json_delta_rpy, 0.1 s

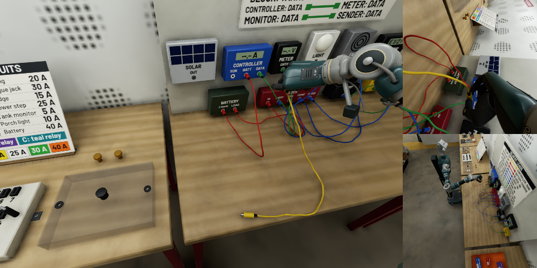R 570 -393 220, 71 -21 -67, 28 96 -1, 3, tips 18 34 106, 18 58 108, 6 46 62, -11 43 55, -22 42 50. Base. Head -12 45. Camera 131 -23 517, 69 -14 -71, -21 -98 0

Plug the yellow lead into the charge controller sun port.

{"arm": {"position": {"x": 14.5, "y": 17.3, "z": 0.9}, "rotation": {"roll": 0.2, "pitch": 0.0, "yaw": 3.0}, "grip": 0.00}}
